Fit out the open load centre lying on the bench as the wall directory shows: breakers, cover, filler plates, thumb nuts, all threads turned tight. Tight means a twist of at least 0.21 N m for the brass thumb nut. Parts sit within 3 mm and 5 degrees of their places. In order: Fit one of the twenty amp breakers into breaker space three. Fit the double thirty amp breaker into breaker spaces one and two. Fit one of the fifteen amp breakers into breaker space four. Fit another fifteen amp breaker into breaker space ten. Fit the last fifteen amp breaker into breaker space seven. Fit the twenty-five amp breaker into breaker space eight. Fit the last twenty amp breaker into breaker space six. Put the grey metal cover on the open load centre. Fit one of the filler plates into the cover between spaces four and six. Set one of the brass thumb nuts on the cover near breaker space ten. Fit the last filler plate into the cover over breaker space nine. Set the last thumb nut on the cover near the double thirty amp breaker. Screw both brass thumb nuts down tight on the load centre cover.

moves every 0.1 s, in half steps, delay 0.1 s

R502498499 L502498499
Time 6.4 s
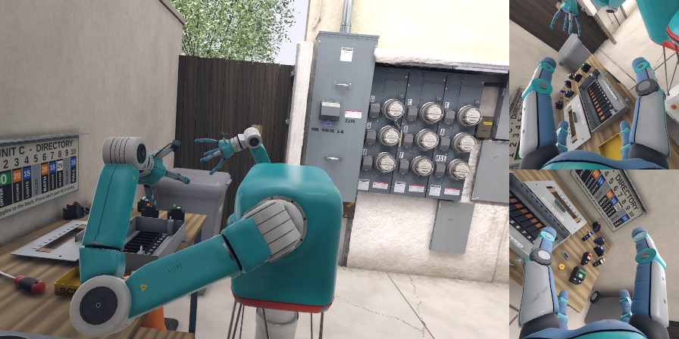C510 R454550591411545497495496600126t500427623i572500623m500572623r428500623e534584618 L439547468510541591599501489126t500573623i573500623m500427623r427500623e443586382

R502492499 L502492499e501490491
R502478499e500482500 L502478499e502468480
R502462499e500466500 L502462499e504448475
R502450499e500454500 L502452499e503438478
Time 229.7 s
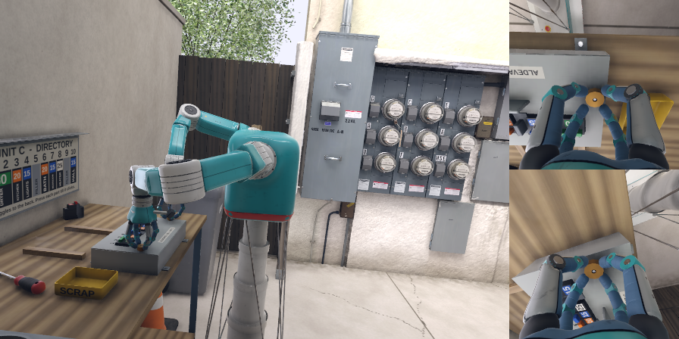C510 R429609568500600500538500408029t500478621i520500621m500520621r478500622e428511626 L420607494500600500569500427040t500527623i526500623m500474623r474500622e462542436

Li501500500m500499500r499500500
Rt500498501i503500501m500504501r498500501 Lr502500500
Rt500496501i505500501m500505501r497500501
R502494501t500496501i506500502m500505501r496500501 L500492500
R502482501t500497501m500504501 L500480500
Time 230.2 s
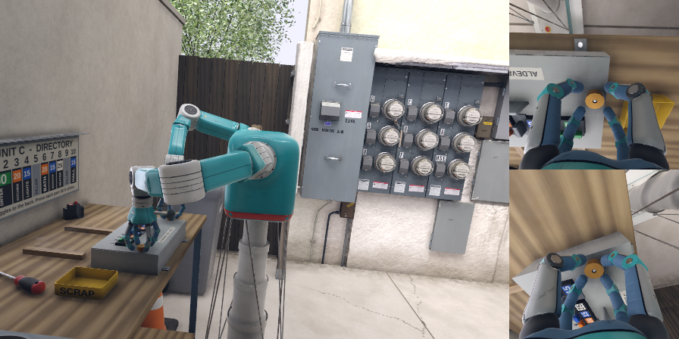C510 R429609568500600500538500407036t500475622i524500622m500524622r475500622e428511626 L420607494500600500569500427044t500529623i529500623m500472623r471500623e462542436

R502470501t500498501i503500501m500503501 L503470499
R502466501 L503466499
R503468499 L502470501
R503478499i501500500 L502480501
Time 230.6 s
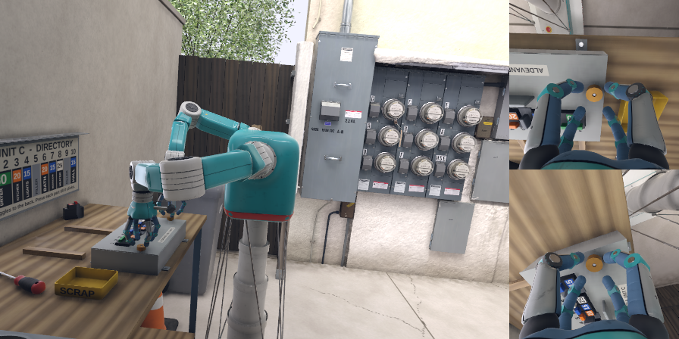C510 R429604569500600500538500408042t500472623i527500623m500527623r473500623e428508628 L420602494500600500569500427044t500529623i529500623m500472623r472500623e462539435

L500488500
R500496500r499500500
hold
hold
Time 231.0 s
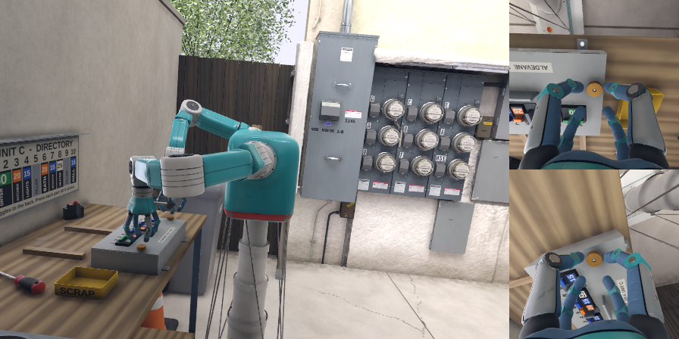C510 R429602568500600500538500408042t500472623i528500623m500528623r473500623e429506628 L420600494500600500569500427044t500529623i529500623m500472623r472500623e462538435

hold
hold
L502500501
L503502499
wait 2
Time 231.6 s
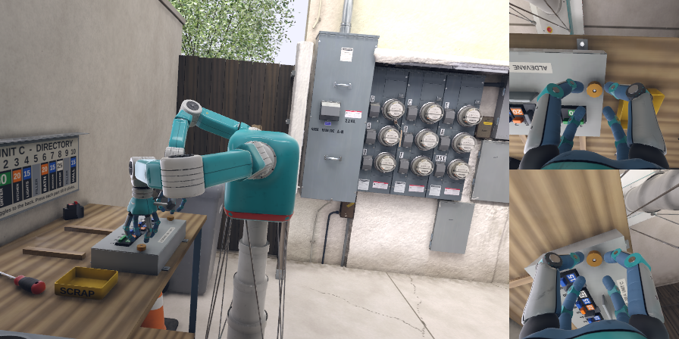C510 R429602568500600500538500408042t500472623i528500623m500528623r472500623e429506628 L420600494500600500569500427044t500529623i529500623m500472623r472500623e462538435

hold
R501480503 L500482500499498502500
R500466511 L496468499499494502500
R490466537500498504500 L484466492498482506500
R478476569501498509500 L468472484498468512500
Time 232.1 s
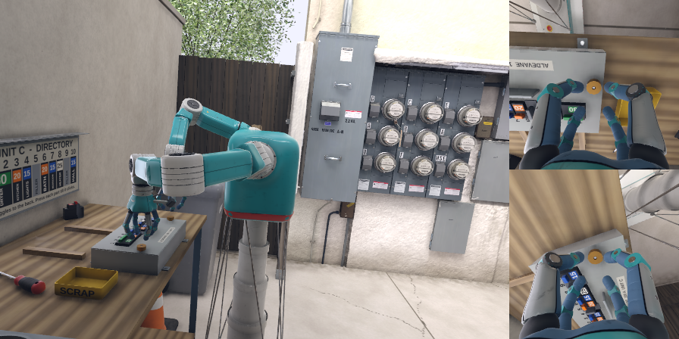C510 R428598570500600500538500408042t500472623i528500623m500528623r472500623e429502633 L419596493499600500571501430044t500529623i529500623m500472623r472500623e463536435

R469480595504498512500 L453474478499452519500
R464484608504498512500 L443476474500442523500
R462484612504498512500 L437474470504434525500
R462484614505498515500e525474586 L431474468507430528500
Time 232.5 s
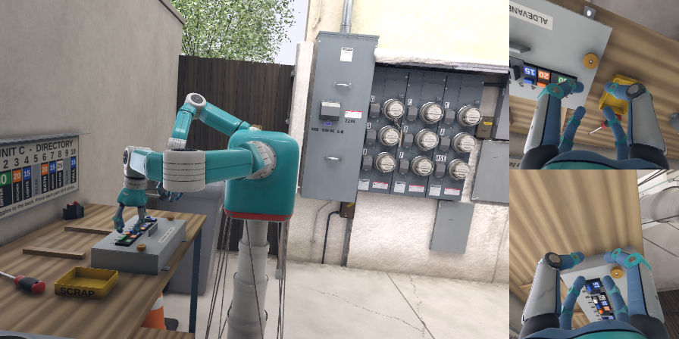C510 R420594591491600502540505408042t500472623i528500623m500528623r472500623e432496651 L408591488485599497591512461044t500529623i529500623m500472623r472500623e463534435

R461484616505498515500e532476585 L433474468510432529500
R464484614506496513500e535484588 L438476471511438528500
R464484614506498513500e540490588 L448480474512446524500
R463484616505498515500e545494585 L455482479513456522500
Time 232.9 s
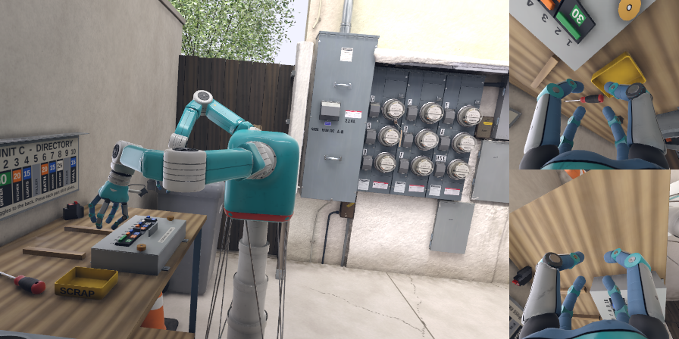C510 R411591616480598505541513410042t500472623i528500623m500528623r472500623e440492670 L393586481468594493594533510043t500529623i529500623m500472623r472500623e463535435

R464484614505498515500e548506588 L464484482511464517500
R464484614506498513500e550522594 L471488485508472514500
R463486616506498513500e554530591 L479490492507482511500
R462486614506498513500e558534584 L489494496504488506500
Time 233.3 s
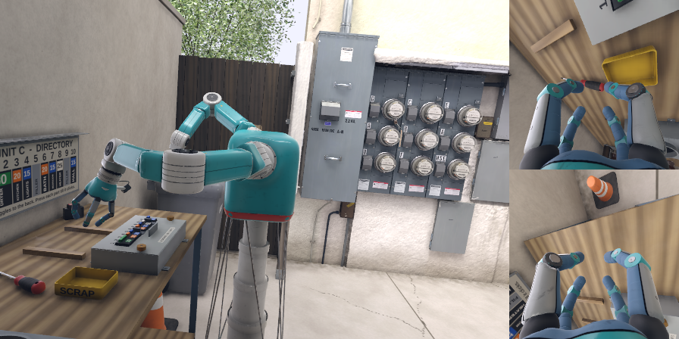C510 R402588641470595507541520411042t500472623i528500623m500528623r472500623e451496690 L385583477459591491584542535043t500529623i529500623m500472623r472500623e463535435

R466484607506498513500e556526566
R470486598504498512500e550516549
R474488580505498510500e540514536
R478490564504498508500e531522531
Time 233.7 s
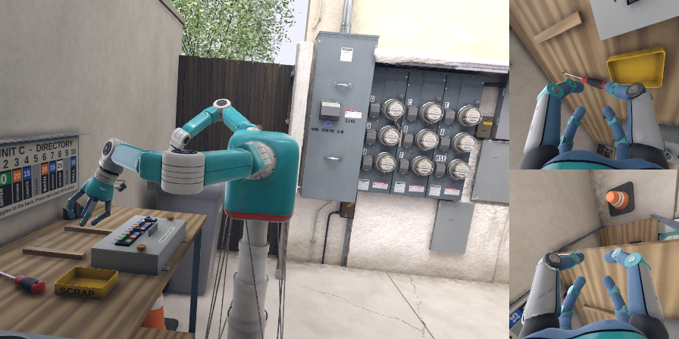C510 R394586663461592509540526412042t500472623i528500623m500528623r472500623e462501702 L384583477458590490582543539043t500529623i529500623m500472623r472500623e462536435

R486492544502500505500e521518523
R492494527500500504500 L500496500
R498496512501500503500
hold
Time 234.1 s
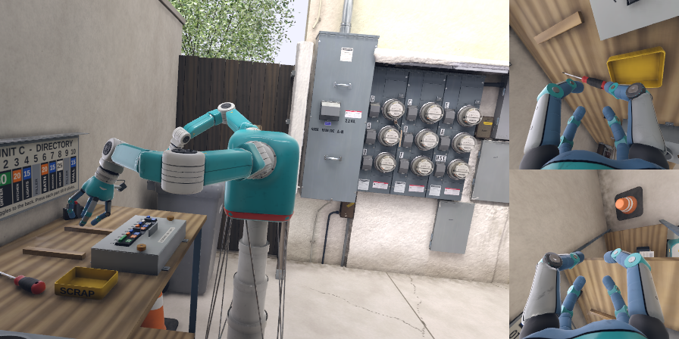C510 R391585671458590510540528413042t500472623i528500623m500528623r472500623e465503705 L384583477458590490582543539043t500529623i529500623m500472623r472500623e462535435

hold
hold
hold
hold
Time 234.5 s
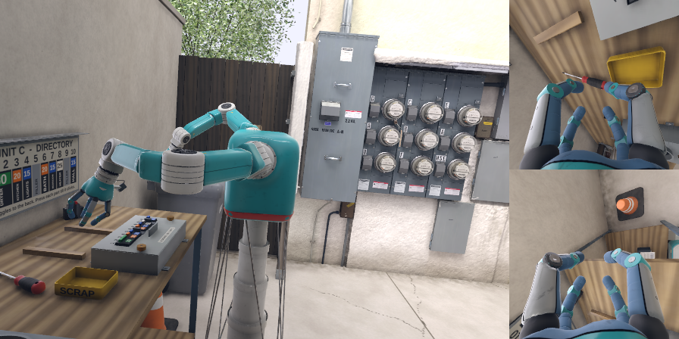C510 R391585672458590510539529413042t500472623i528500623m500528623r472500623e465503705 L384583477458590490582543539043t500529623i529500623m500472623r472500623e462535435

hold
hold
hold
hold
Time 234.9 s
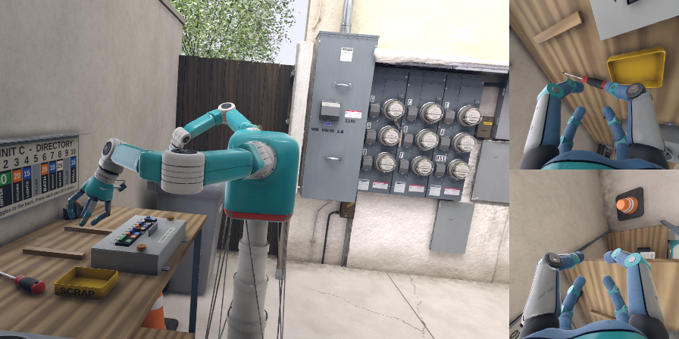C510 R391585672458590510539529413042t500472623i528500623m500528623r472500623e465503705 L384583477458590490582543539043t500529623i529500623m500472623r472500623e462535435

done
